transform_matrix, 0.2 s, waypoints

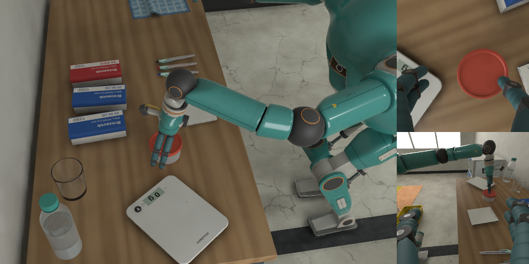R 494 -168 1024, 8 94 -32, 100 -7 5, 126, tips 0 -75 146, 12 74 147, -12 74 147. L 717 228 831, 21 -6 -97, -35 -94 -2, 108, tips 0 64 145, 12 -62 147, -12 -62 147. Camera 756 1033 1785, -11 -66 -75, -99 16 0
right matrix: -0.024 0.997 0.080 0.494 0.322 -0.068 0.944 -0.168 0.946 0.049 -0.320 1.024; gripper: 0.126; thumb: 0.000 -0.075 0.146; index: 0.012 0.074 0.147; middle: -0.012 0.074 0.147
left matrix: 0.912 -0.350 0.215 0.717 -0.345 -0.937 -0.059 0.228 0.222 -0.020 -0.975 0.831; gripper: 0.108; thumb: 0.000 0.064 0.145; index: 0.012 -0.062 0.147; middle: -0.012 -0.062 0.147

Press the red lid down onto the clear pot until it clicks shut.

right matrix: -0.024 0.997 0.080 0.495 0.323 -0.067 0.944 -0.168 0.946 0.049 -0.320 1.024
left matrix: 0.898 -0.290 0.330 0.721 -0.275 -0.957 -0.094 0.247 0.343 -0.006 -0.939 0.830; gripper: 0.109
